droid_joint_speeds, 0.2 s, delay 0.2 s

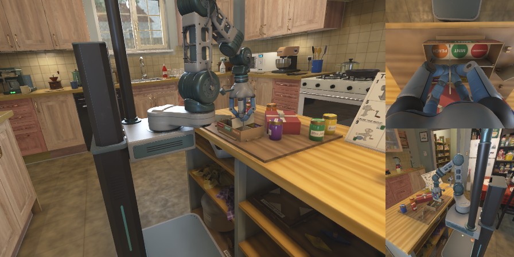R joints 51 -71 -6 140 2 42 -29, 407 -52 100, 6 0 -100, 68 73 4, 5, tips 0 -11 157, 12 0 157, 0 13 156, -11 0 157. Torso joints 579. Base. Camera -132 -802 365, 34 88 -32, 92 -38 -6

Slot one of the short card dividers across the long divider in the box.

[-0.03, 0.12, 0.21, -0.06, -0.07, -0.04, -0.04, 1.00, 0.000, 0.000, 0.000, 0.000, 0.000, 0.000, 0.000, 0.000, 0.000, 0.000, 0.000, 0.000, 0.000, 0.000, 0.000, 0.00]
